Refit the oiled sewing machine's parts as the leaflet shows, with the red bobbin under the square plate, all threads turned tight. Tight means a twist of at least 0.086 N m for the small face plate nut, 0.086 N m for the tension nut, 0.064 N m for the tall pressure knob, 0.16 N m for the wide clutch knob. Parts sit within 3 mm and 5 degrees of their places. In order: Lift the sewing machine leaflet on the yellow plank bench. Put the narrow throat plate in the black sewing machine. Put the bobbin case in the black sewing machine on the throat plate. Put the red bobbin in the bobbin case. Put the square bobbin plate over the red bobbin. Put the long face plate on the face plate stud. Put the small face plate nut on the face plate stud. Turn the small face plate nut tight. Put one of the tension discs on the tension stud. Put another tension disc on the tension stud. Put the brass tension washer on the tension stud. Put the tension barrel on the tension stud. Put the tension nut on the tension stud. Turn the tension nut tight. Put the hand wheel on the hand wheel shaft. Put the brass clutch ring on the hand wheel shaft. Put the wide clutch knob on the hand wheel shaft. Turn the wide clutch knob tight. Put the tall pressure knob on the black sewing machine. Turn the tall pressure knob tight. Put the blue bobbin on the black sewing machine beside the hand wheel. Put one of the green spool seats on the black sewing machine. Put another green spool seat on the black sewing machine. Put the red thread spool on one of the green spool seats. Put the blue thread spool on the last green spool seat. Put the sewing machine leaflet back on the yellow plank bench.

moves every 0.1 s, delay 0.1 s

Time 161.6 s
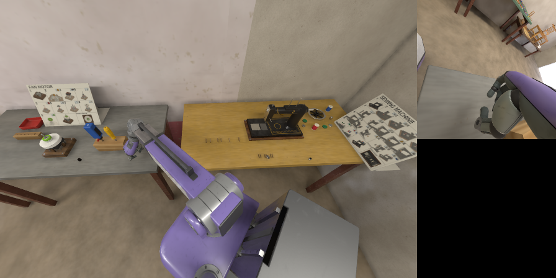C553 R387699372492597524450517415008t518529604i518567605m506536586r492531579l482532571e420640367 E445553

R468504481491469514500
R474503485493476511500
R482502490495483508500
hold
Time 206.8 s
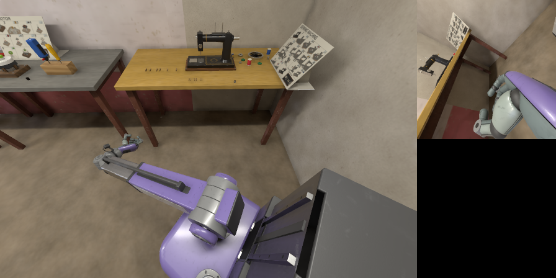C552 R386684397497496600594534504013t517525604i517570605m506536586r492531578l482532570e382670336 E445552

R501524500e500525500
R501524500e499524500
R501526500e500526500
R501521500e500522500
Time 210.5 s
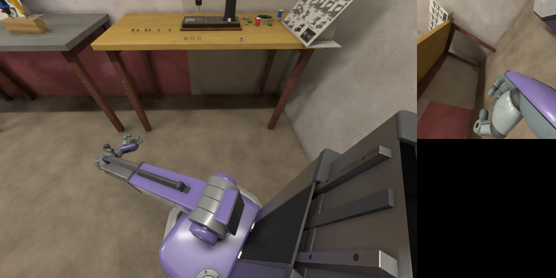C552 R385685402498496600594534503013t517525604i517570605m506536586r492531578l482532570e380671341 E445552

R500522500e500523500
R500520500e499521500
R500522500e499522500
R501522500e500523500
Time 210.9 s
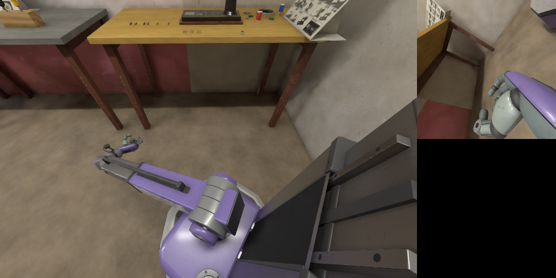C552 R381684401498496600594534503013t517525604i517570605m506536586r492531578l482532570e375671340 E445552

R501523500e500524500
R501523500e500524500
R500524500e500525500
R500521500e499522500
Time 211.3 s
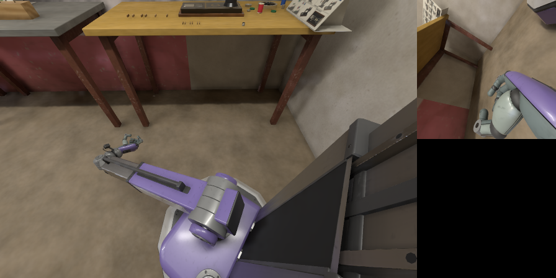C552 R383686401498496600594534503013t517525604i517570605m506536586r492531578l482532570e377672340 E445552

R500521500e500522500
R500520500e500521501
R500520500e500521500
R501519500e500520500
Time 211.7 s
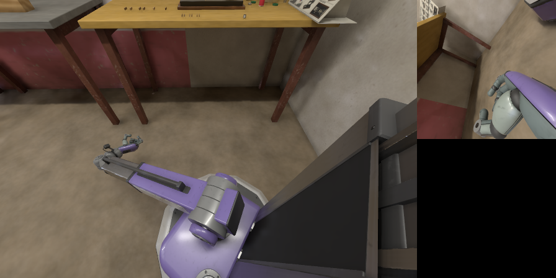C553 R386685398497496600594534504013t517525604i517570605m506536586r492531578l482532570e382671337 E445552

R501517500e500518499
R500513500e500515500
R500509500
hold
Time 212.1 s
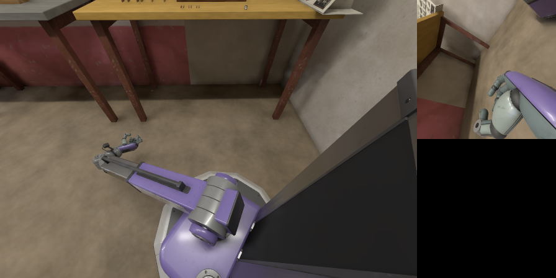C552 R380680400497496600594534504013t517525604i517570605m506536586r492531578l482532570e375667339 E445552

hold
hold
hold
R504503501502500506500t500499500i500501501
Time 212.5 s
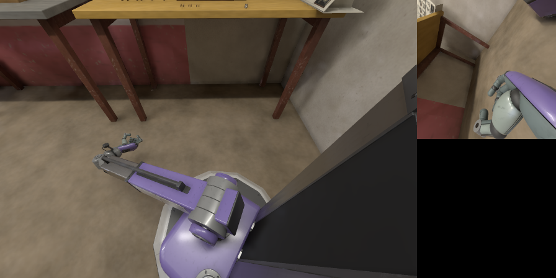C552 R380679400497496600594534504013t517525604i517570605m506536586r492531578l482532570e375667339 E445552

R507505501504501513500t500497500i500503500
R512509501507502523500
R515511501509503530500
R517513502512504534500
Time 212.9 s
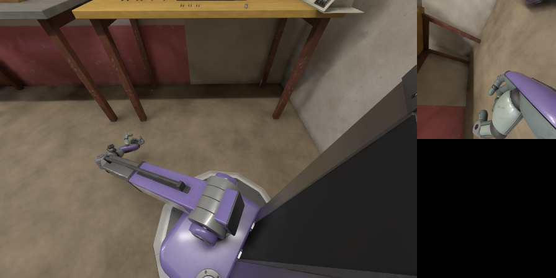C552 R383682400501489599585553505017t517523604i517573605m506536586r492531578l482532570e377667339 E445552

R517513501513506535500
R517513501514508536500
R517513501514509535500
R516513501514511534500
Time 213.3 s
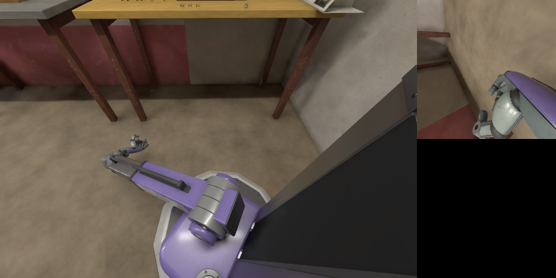C552 R390687400518475595552585512018t517522604i517573605m506536586r492531578l482532570e384668339 E445552

R516513501515513534500
R516513501515514534500
R516512501515515533500
R516511501515517531500
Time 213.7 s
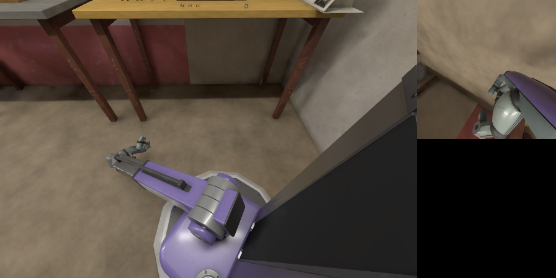C552 R398692400547471584513596526018t517522604i517573605m506536586r492531578l482532570e387670342 E445552

R516510501515519531500
R515510500515521530500
R515509500515522530500
R515509500515523529500
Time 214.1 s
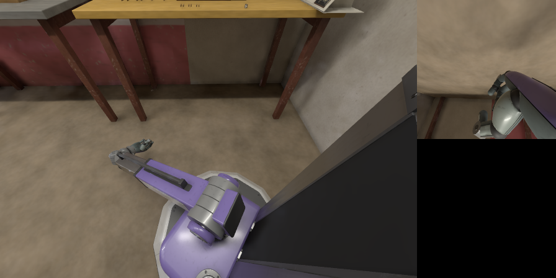C552 R405696400576481562484587546018t517522604i517573605m506536586r492531578l482532570e389670346 E445552

R515508500514523528500
R514507499515524528500
R514506499515525526500
R514506499515525526500
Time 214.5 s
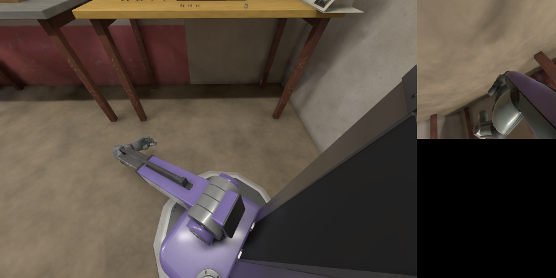C552 R411701398595505532473566570018t517522604i517573605m506536586r492531578l482532570e390668352 E445552

R514506498515526525500
R515506498516526525500
R516507497516526525500
R517507498516526525500
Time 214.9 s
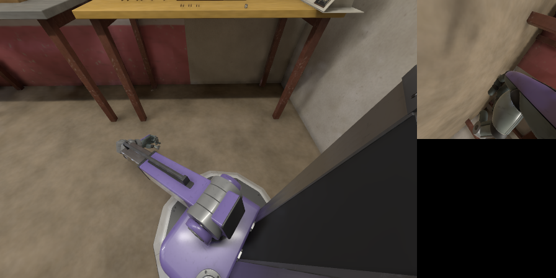C552 R417705396594535502482541589018t517522604i517573605m506536586r492531578l482532570e394664357 E445552

R517507497516526524500
R518507497517526524500
R519507496518525524500
R519507497518525524500
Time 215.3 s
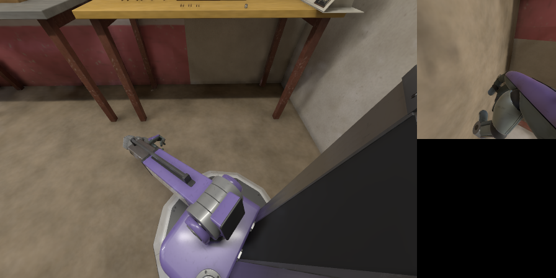C552 R423709394574565484506517598018t517522604i517573605m506536586r492531578l482532570e403661360 E445552

R519508496518526524500
R519508496518526524500
R520508495518526524500
R520508494518526523500
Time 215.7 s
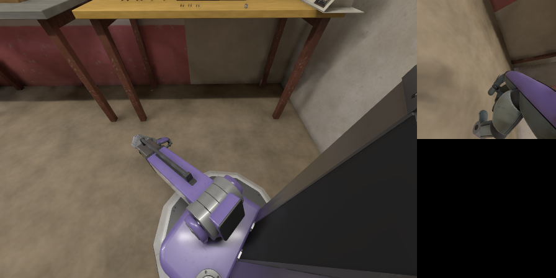C552 R430713393542589482538501593018t517522604i517573605m506536586r492531578l482532570e416658359 E445552

R519508494517526522500
R518508494516526521500
R517508494515525520500
R514507494513521516500
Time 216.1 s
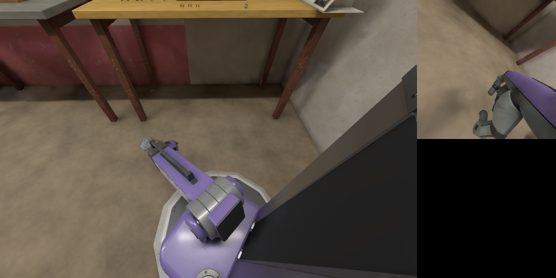C552 R436717391509599495568497573018t517522604i517573605m506536586r492531578l482532570e429658354 E445552

R510505496509515511500
R505502498505509506500
hold
hold
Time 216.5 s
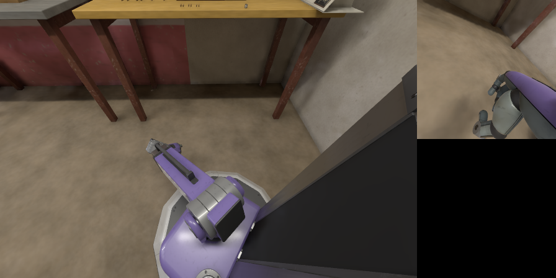C552 R439719390495600506581500559018t517522604i517573605m506536586r492531578l482532570e436659351 E445552

hold
hold
hold
R499500500
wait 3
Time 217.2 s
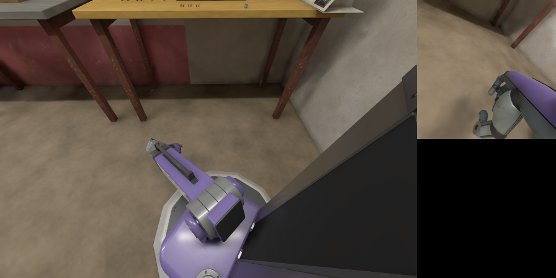C552 R438719390495600506581500559018t517522604i517573605m506536586r492531578l482532570e436659351 E445552

B502499499
B507497497
B515494494
B523491490
B531487487
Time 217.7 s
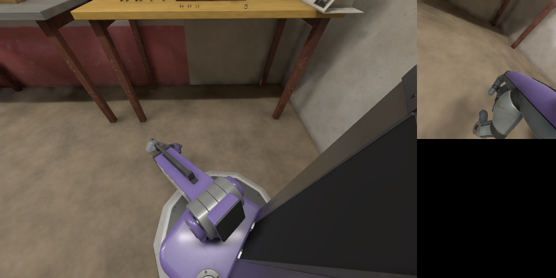C552 R440717391495600506581500559018t517522604i517573605m506536586r492531578l482532570e438657352 E445552

B539484483
B545481480
B551478478
B556476476
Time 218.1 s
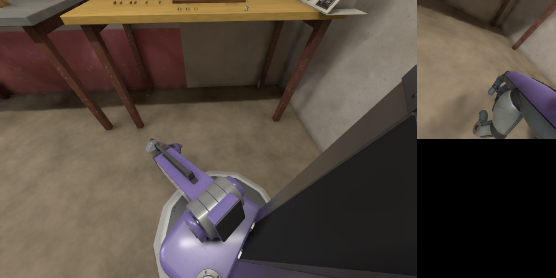C552 R441723390495600506581500559018t517522604i517573605m506536586r492531578l482532570e438663351 E445552

B560474474
B563473472
B565472472
B568471471
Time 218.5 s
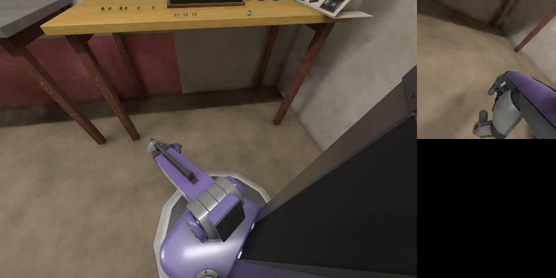C552 R442722397496600506581500558018t517522604i517573605m506536586r492531578l482532570e439663358 E445552

B567471471
B566471471
B565472471
B561474473
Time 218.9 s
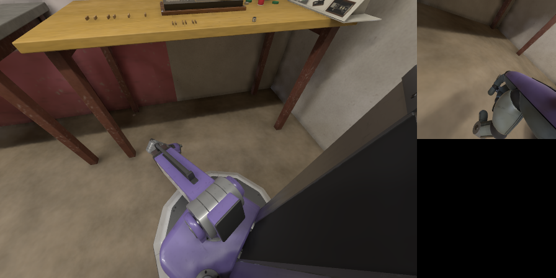C552 R441720396496600506582500558018t517522604i517573605m506536586r492531578l482532570e438661357 E445552

B558475475
B554477477
B549479479
B542482482
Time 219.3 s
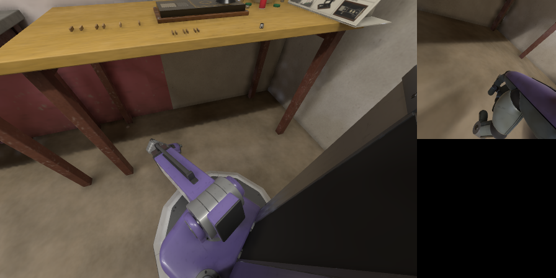C552 R443717394496600506581500559018t517522604i517573605m506536586r492531578l482532570e440657355 E445552

B535485485
B528489488
B520492491
B512495494
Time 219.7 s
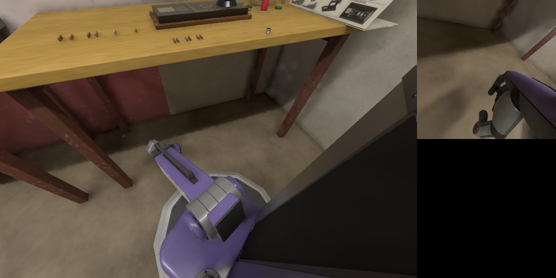C553 R443720392496600506581500559018t517522604i517573605m506536586r492531578l482532570e440660353 E445552

hold
hold
hold
hold
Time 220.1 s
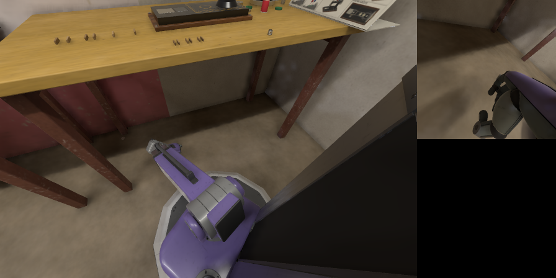C553 R448722390495600506581500559018t517522604i517573605m506536586r492531578l482532570e445663351 E445552

hold
B504499500
B513497500
B525494500
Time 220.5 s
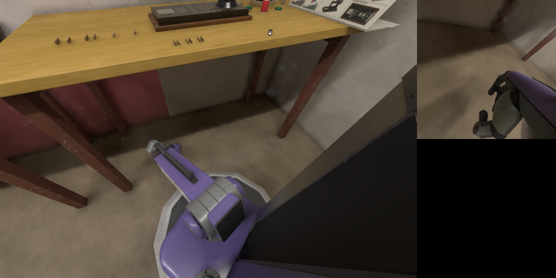C553 R447722391495600506581500559018t517522604i517573605m506536586r492531578l482532570e445663351 E445552

B537491500
B547488500
B554486500
B560485501
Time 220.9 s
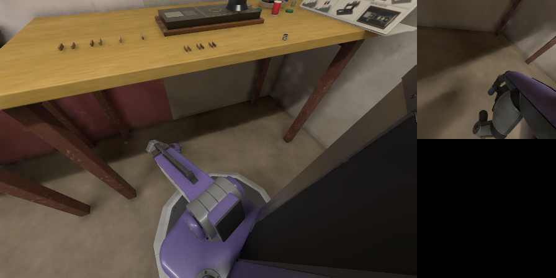C552 R441720393495600506581500559018t517522604i517573605m506536586r492531578l482532570e441661351 E445552

B563485501
B565484500
B563484500
B561485500
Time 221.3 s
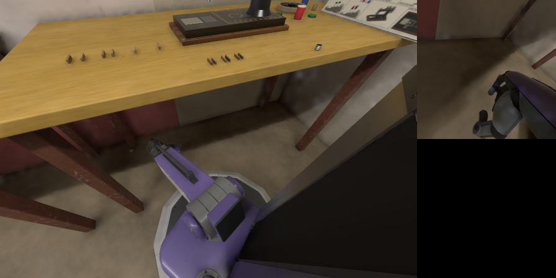C552 R443720395495600506580500559018t517522604i517573605m506536586r492531578l482532570e443660353 E445552

B554487500
B545489500
B535491501
B525493501
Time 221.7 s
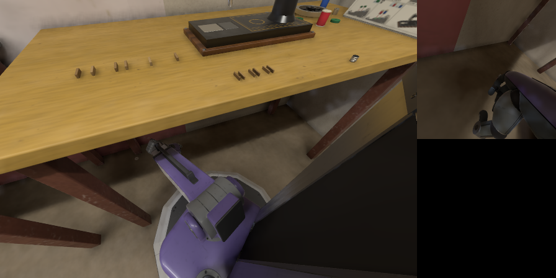C552 R438719392496600506580500560018t517522604i517573605m506536586r492531578l482532570e437659352 E445552

B513497500
hold
hold
hold
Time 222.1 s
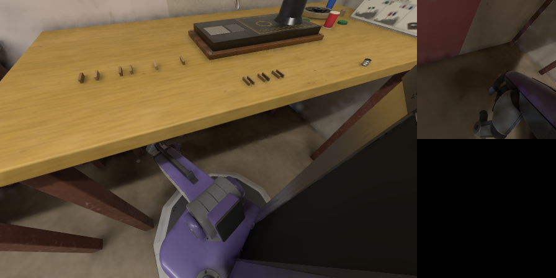C552 R444719390495600506580500560018t517522604i517573605m506536586r492531578l482532570e442659351 E445552

hold
R490502499
R478505497
R462509495
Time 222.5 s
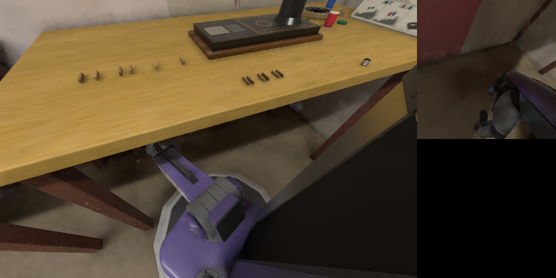C552 R441719390495600506580500560018t517522604i517573605m506536586r492531578l482532570e441659351 E445552

R451511494
R442513493499500500500
R438514493
R437515493499501500500
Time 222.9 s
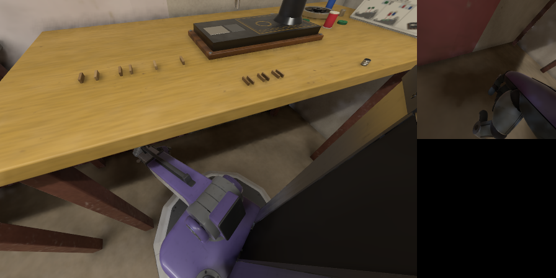C552 R422724387496600506580500560018t517522604i517573605m506536586r492531578l482532570e424664351 E445552

R437515492
R437515492
R437515493499500501500
R437515494
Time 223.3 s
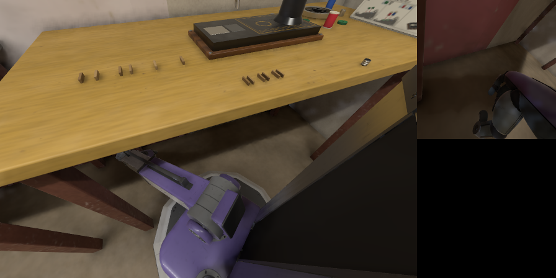C552 R397730384497600505581499559018t517522604i517573605m506536586r492531578l482532570e401670350 E445552

R440515496
R450515503
R463516511499500500500
R478514516
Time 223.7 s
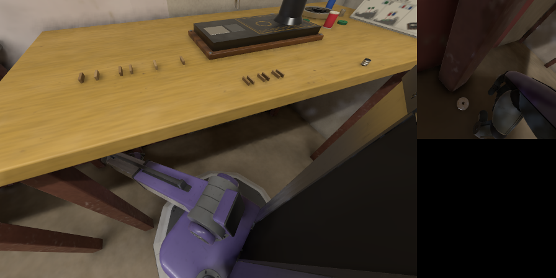C552 R375737384497600505581500559018t517522604i517573605m506536586r492531578l482532570e378676350 E445552

R489511516
R496505511
hold
hold
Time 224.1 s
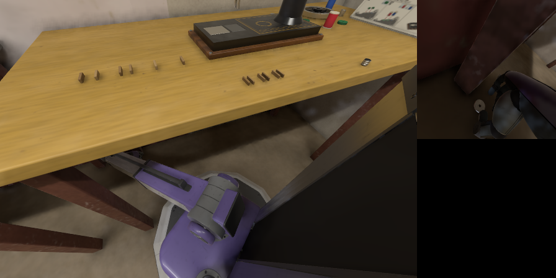C552 R370741389497600504581500558018t517522604i517573605m506536586r492531578l482532570e372681356 E445552

hold
hold
R500507500
R499515500501501501500
R499517500
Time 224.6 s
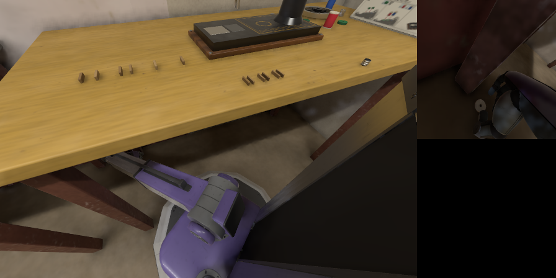C552 R370743389497600504581500558018t517522604i517573605m506536586r492531578l482532570e372682356 E445552

R500512500
R500506500
hold
R500500499
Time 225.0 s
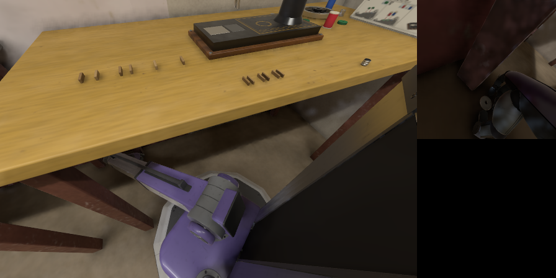C552 R370747389496600505582500558018t517522604i517573604m506536586r492531578l482532570e371687356 E445552

hold
Ri499500501
R500500500t500503500i499497501
Rt500507500i500494501
Rt500510500i501491500
Rt500505500i500496500
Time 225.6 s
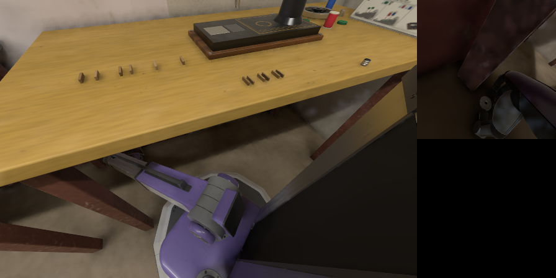C552 R370747389496600505582500558014t517525604i517572605m506536586r492531578l482532570e371687356 E445552

Rt500499499i500497499m500499499r500499498l500500499
R499501499t501501498i501495498m500498496r500499496l501499496
Rt501503498i501493498m500498496r500499496
Rt501505498i501494498m500498496r500499496l502500496
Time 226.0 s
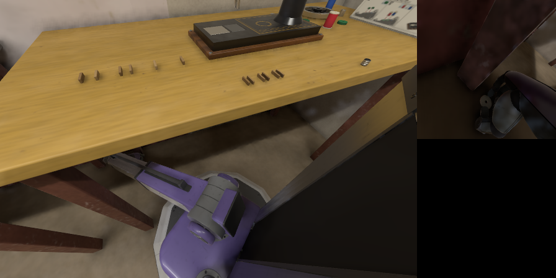C552 R370747389496600505582500558007t517529603i518568604m506535585r492531576l482532568e371687356 E445552

Rt500504499m500498496r500499496l502500496
R500500500t500505499i501495499m500499496r500499496l501500496
R500499500t500505498i501494498m500499496r500499496l501499496
R500497500t500506498m501499496r500499496l500499496
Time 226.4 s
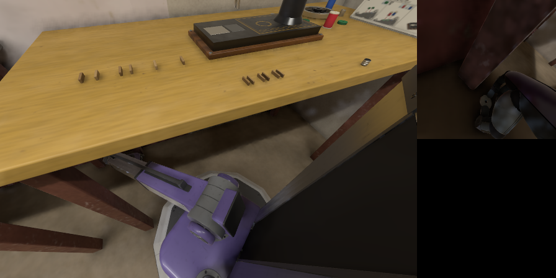C552 R370747389496600505582500558003t518531604i518565604m506533579r492530572l484531563e371687356 E445552

R500494500i501494498m501499496r500499496
R500491500t500507497m500499496r500499496l500500498
R500488499i501493498m500500496r500500496l500501498
R501487498
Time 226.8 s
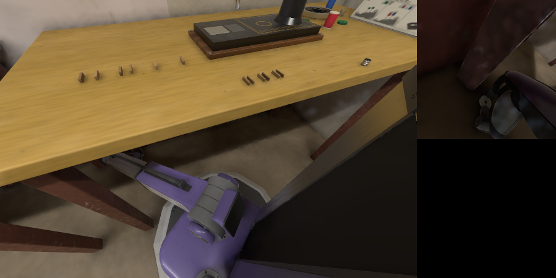C552 R370745389496600505582501558003t518531604i518565605m507532574r492528567l483530558e372685356 E445552

R501487497
R502490497i501493496m500501498r500500497
R501493497
hold
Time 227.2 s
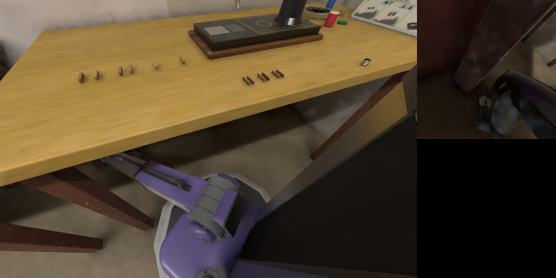C552 R370741388496600505582501558003t518531604i518565605m507532571r492528565l483531556e372681355 E445552

hold
R500498500
hold
hold
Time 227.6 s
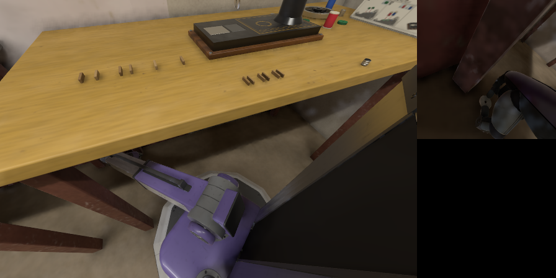C552 R371740387496600505582501558003t518531604i518565605m507533570r492528564l483531556e372680355 E445552

hold
R503493494
R508486488500499500500
R519479484500495500500
R530478484500490500500
